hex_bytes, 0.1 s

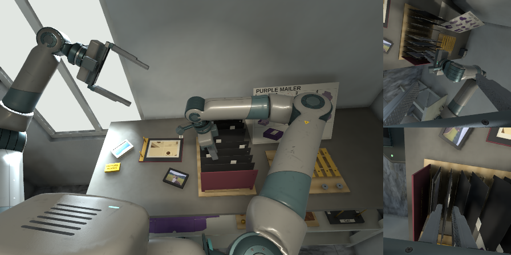R 50 720 498, 25 97 -4, -1 4 100, 23. L -209 393 556, 82 55 -15, 55 -72 42, 126. Base. Camera 907, -5 74 67, 100 6 0

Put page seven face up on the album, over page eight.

7FD80088E800800800D28800800800800800800042800800800
